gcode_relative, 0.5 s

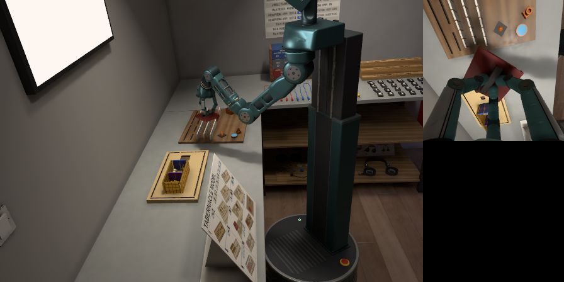R 337 -438 214, 2 -2 -100, -23 97 -2, 13, tips 0 -19 153, 11 6 151, -10 6 151. Base. Camera 957 1171 992, -31 -82 -48, -90 41 -11

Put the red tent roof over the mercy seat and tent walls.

G91 G1 X91.0 Y79.6 Z-12.1 A-0.6 B-0.3 C14.1 S0.0
